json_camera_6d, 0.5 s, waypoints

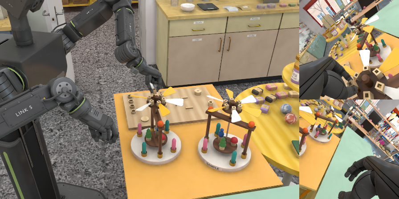R -137 118 859, 0 83 55, 100 5 -8, 30, tips 12 18 104, 20 61 105, 6 60 105, -8 34 55, -18 33 50. L 19 -39 1177, 6 86 50, -95 20 -23, 2, tips 14 -29 104, 13 -50 105, 5 -38 53, -8 -36 47, -19 -35 42. Base. Camera 909, -1 -83 -56
{"right": {"position": [-0.137, 0.118, 0.859], "rotation": [0.091, -0.551, 0.829, 0.996, 0.048, -0.078], "gripper": 0.030, "thumb": [0.012, 0.018, 0.104], "index": [0.020, 0.061, 0.105], "middle": [0.006, 0.060, 0.105], "ring": [-0.008, 0.034, 0.055], "little": [-0.018, 0.033, 0.050]}, "left": {"position": [0.019, -0.039, 1.177], "rotation": [0.304, 0.465, -0.832, -0.951, 0.203, -0.234], "gripper": 0.002, "thumb": [0.014, -0.029, 0.104], "index": [0.013, -0.050, 0.105], "middle": [0.005, -0.038, 0.053], "ring": [-0.008, -0.036, 0.047], "little": [-0.019, -0.035, 0.042]}, "base": [0.000, 0.000, 0.000]}

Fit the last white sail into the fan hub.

{"right": {"position": [-0.137, 0.118, 0.859], "rotation": [0.091, -0.551, 0.829, 0.996, 0.048, -0.078], "gripper": 0.030, "thumb": [0.012, 0.018, 0.104], "index": [0.020, 0.060, 0.105], "middle": [0.006, 0.060, 0.105], "ring": [-0.009, 0.034, 0.055], "little": [-0.017, 0.033, 0.050]}, "left": {"position": [0.018, -0.034, 1.182], "rotation": [0.267, 0.465, -0.844, -0.964, 0.132, -0.232], "gripper": 0.000, "thumb": [0.015, -0.045, 0.098], "index": [0.016, -0.034, 0.099], "middle": [0.005, -0.037, 0.053], "ring": [-0.008, -0.035, 0.047], "little": [-0.018, -0.035, 0.042]}, "base": [0.000, 0.000, 0.000]}
